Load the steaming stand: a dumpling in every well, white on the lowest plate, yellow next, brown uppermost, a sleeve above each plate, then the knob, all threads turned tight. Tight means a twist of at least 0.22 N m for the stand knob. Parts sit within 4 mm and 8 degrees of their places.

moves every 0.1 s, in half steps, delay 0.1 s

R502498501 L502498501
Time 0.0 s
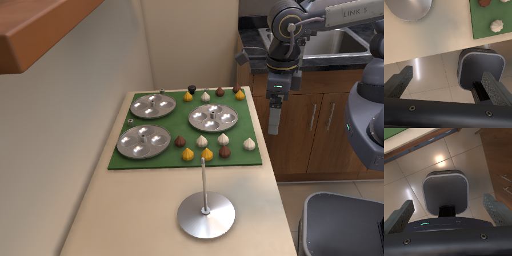C535 R590611513500600500530500595110e652533556 L544603407500600500531500595110e621531402

B503502503
B512508512
B524516523
B534524533
B542530542
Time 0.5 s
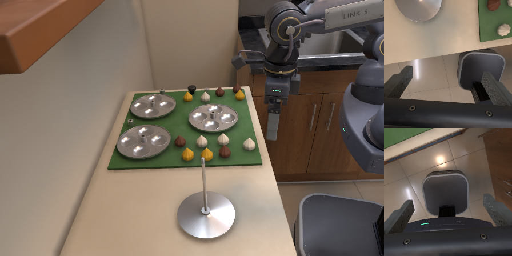C535 R577610504500600500524500597110e636533551 L538603396500600500525500597110e615531396

B546534547
B549537550
B548535548
B544532544
B538527539
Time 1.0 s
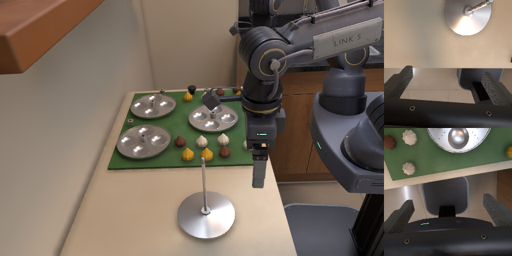C535 R543611475500600500507500600110e593533532 L524603362501600500507500600110e600531375

B528520529
B517512517
hold
hold
R503500503
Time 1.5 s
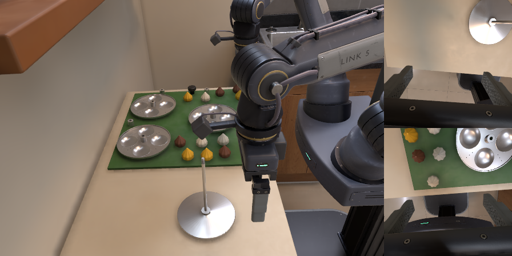C535 R534611464500600500501500600110e581533524 L521603350500600500501500600110e597530368

hold
hold
hold
hold
R503510497499498504460 L505496504501504504500
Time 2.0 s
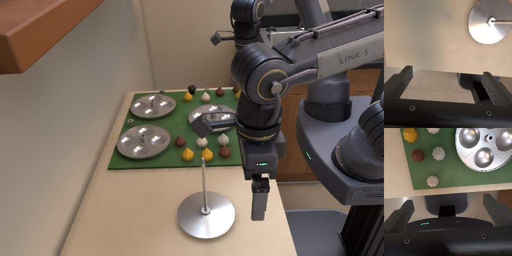C535 R534611464500600500501500600110e580533524 L521603350501600500501500600110e596531368

R505526491499494508460 L506496506503510509500
R508550482499490516460 L508492509506518515500
R509570473499486523460 L509490511508524520500
R509584467498482527460 L513490513510526522500
R509590465497480528500 L513488513509526524500
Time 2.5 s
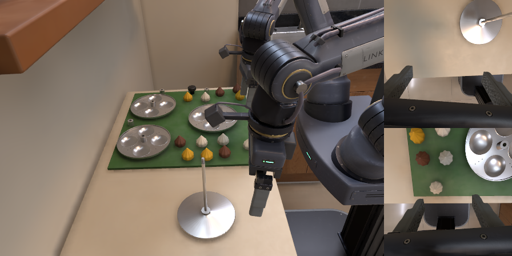C535 R535626458484599498490500600070e578533521 L523602352487599507519496598110e605529369

R511586466497482528500 L511488512507526523500
R511576468496484526500 L510488514509526524500
R511556474496486520500 L512488514509526524500
R507534485498492512500e481506475 L515488513510526522500
R504514495 L514486515510526522500
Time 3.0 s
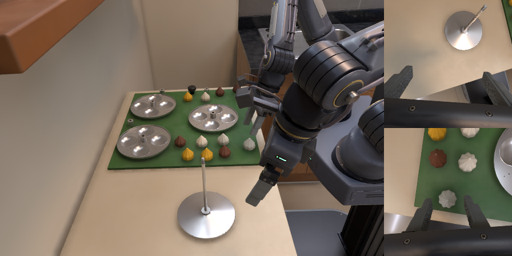C535 R537644451466594492477500597049e571535510 L526599356469593521544495590110e615528372

L512486514509526524500
L514488515507526523500
L515488513508526521500
L511490512507520517500
L508492509504514512500
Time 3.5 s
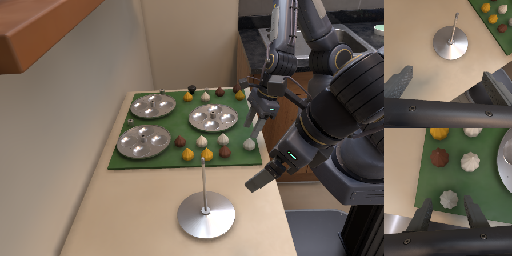C535 R537644450465593492477500597049e570535510 L528596359458584534562499578110e620528374

hold
L503496503
L503498503
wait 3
L504498501
R503498503 L505498504
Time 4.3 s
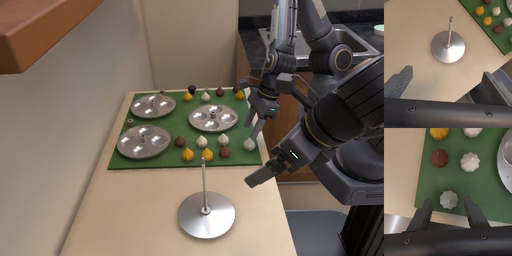C535 R537644450465593492477500597049e570535510 L529596360457582537565500576110e621528374

hold
hold
hold
R503526503499498502500
R503552503
R504558501 L502498501
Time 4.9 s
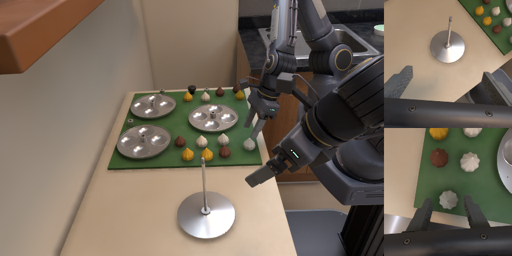C535 R538646451465593492476500597049e569536509 L529596360457582537565500576110e621528374

R504548501500500500493
R504534501
R503522503
R501508503
hold
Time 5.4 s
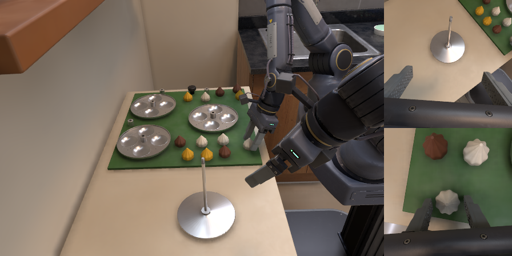C535 R538658451465593491476500597049e562540502 L529596360457582537565500576110e621528374

hold
R502498501500500500488
hold
hold
hold
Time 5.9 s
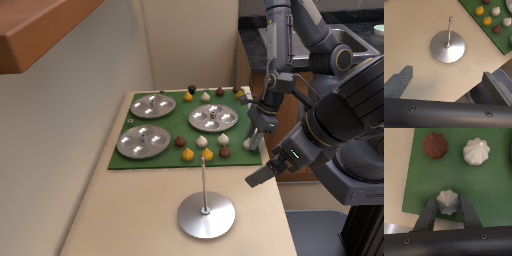C535 R538658451465593491476500597035e562540502 L529596360457582537565500576110e621528374

R501496503
R501482503
R501464504
R496440520500502500500
R489426541500504500500
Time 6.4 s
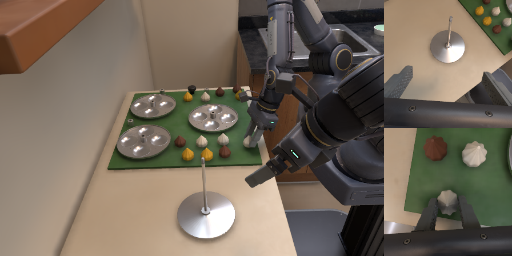C535 R538653451465593492476500597032e567537507 L529596360457582537565500576110e621528374

R479444571498506499500
R468472597500510500500
R465492606500512500500
R465498606500512500500
R467500607500512500500
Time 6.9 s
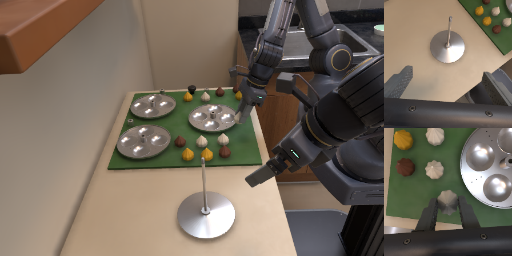C535 R530643474465593494484500599032e581533525 L529596360457582537565500576110e621528374

R470498598499510502500
R476498572499508502500
R485498546502506501500
R493498521
R500498506
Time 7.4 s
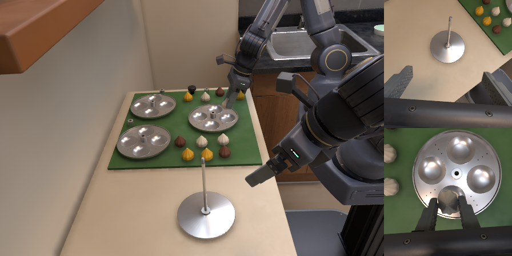C535 R523643493464593496491500600032e586533530 L529596360457582537565500576110e621528374

hold
hold
hold
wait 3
R506526500e476510503
R509552499
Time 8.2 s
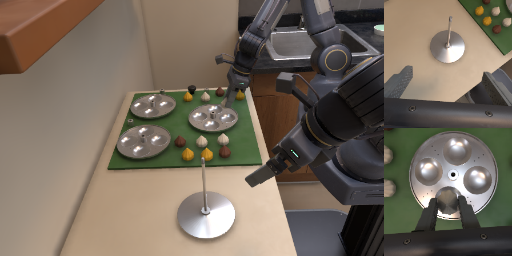C535 R523645493464593497492500600032e584534530 L529596360456582537565500576110e621528374

R506558500
R504548501
R504532501
R502518501500500500515
R502508501 L504498501
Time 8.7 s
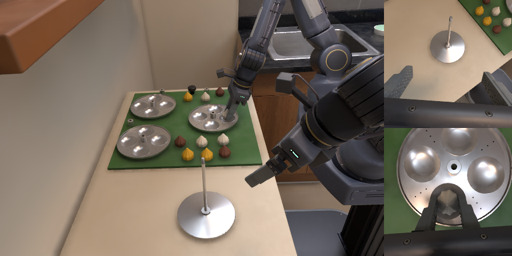C535 R524656493464593497492500600032e575537528 L529596360457582537565500576110e621528374

hold
hold
hold
hold
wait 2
R502478501
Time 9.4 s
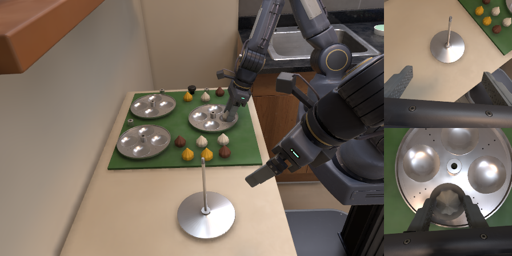C535 R524657493464593497492500600047e574538528 L529596360457582537565500576110e621528374

R502454494
R497436472499496502500
R488434446499488504503
R481456416498478506500
R479486398498472506500
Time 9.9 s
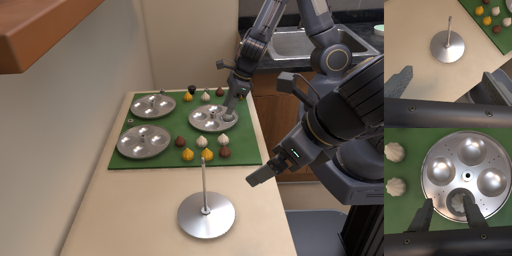C535 R522644485462593494486500599047e582534528 L529596360457582537565500576110e621528374

R475500389498468508500
R478502400498470508500
R485502424498478508500
R493500451498486506500
R497498478499492504500
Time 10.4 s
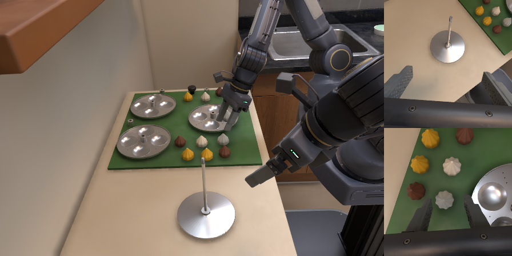C535 R516644460460590483462500592050e569537519 L529596360457582537565500576110e621528374

hold
hold
hold
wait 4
R503526503e480512496
R503552505e463520484
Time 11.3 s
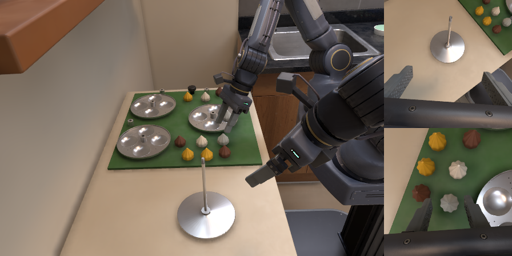C535 R516644458459590482460500592050e568538518 L529596360457582537565500576110e621528374

R503558503501500498500e462520475
R504548501500500500492e470518477
R504532501
R504518501
R501508503
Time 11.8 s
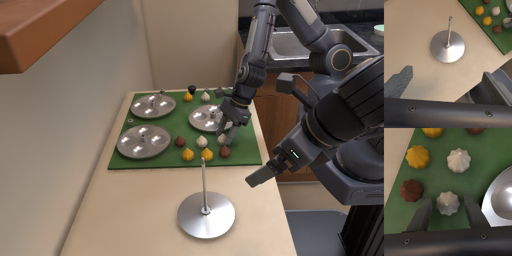C535 R516657458460590482460500592050e560543513 L529596360457582537565500576110e621528375

hold
hold
R502500501500500500489
hold
hold
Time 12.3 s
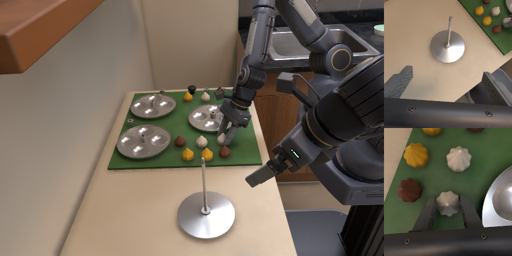C535 R516658459460590482460500592037e559543513 L529596360457582537565500576110e621528375

hold
R502496501
R502484501
R501470503
R498446512
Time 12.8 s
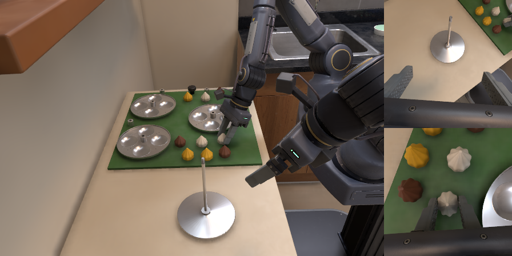C535 R516656458460590482460500592033e561542514 L529596360457582537565500576110e621528374

R491430527
R483440551500494500500
R476466574500488500500
R470484585500486500500
R472494579500488500500
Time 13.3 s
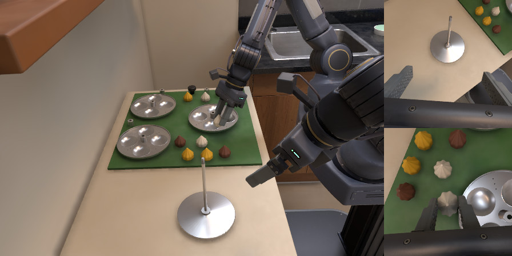C535 R511643471461590480455500589033e573539529 L529596360457582537565500576110e621528374

R479498556500492500500
R489498534500494500500
R497500516
R500500506
hold
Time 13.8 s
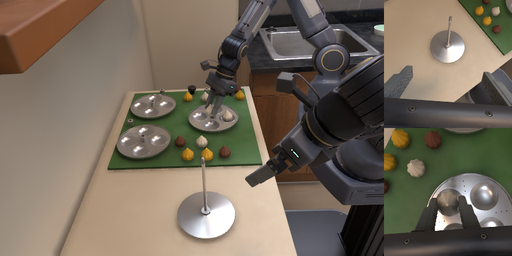C535 R507643482462590478450500587032e574541536 L529596360457582537565500576110e621528374

hold
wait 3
R503500499
hold
hold
R502498501
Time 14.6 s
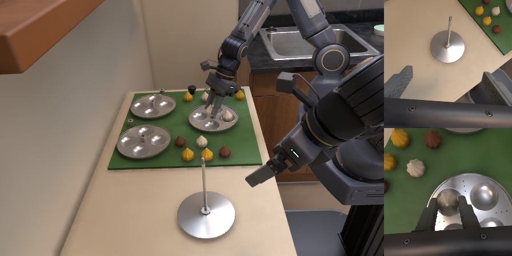C535 R507643482462590478450500587032e574541535 L529596360457582537565500576110e621528374

hold
R502512501
R501538503
R501554503
R502552501e463518486
R502542501
